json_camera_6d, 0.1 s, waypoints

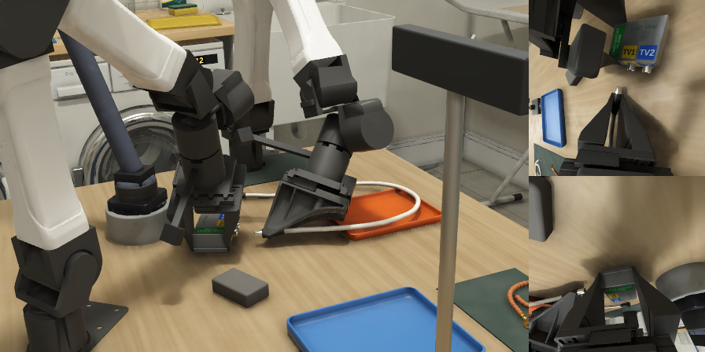R -77 95 982, 9 73 68, -99 1 12, 49. L 7 77 996, -38 89 -27, 8 32 95, 13. Camera 1254, -5 -93 -36
{"right": {"position": [-0.077, 0.095, 0.982], "rotation": [-0.084, 0.689, -0.720, -0.993, 0.005, 0.120], "gripper": 0.049}, "left": {"position": [0.007, 0.077, 0.996], "rotation": [-0.923, -0.334, 0.190, 0.080, 0.317, 0.945], "gripper": 0.013}}

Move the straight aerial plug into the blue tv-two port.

{"right": {"position": [-0.077, 0.095, 0.982], "rotation": [-0.084, 0.689, -0.720, -0.993, 0.007, 0.122], "gripper": 0.040}, "left": {"position": [0.010, 0.062, 0.989], "rotation": [-0.901, -0.373, 0.221, 0.105, 0.307, 0.946], "gripper": 0.003}}
